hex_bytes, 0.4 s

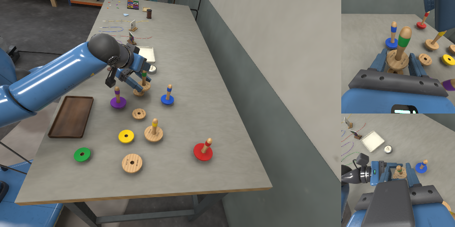R -57 376 564, 34 61 72, 90 0 -43, 42. L -47 487 587, 83 39 -40, -43 0 -90, 58. Camera 558, 11 74 66, 99 -14 0

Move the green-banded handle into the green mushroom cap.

7687F69938008008008D28008018008008008007B6
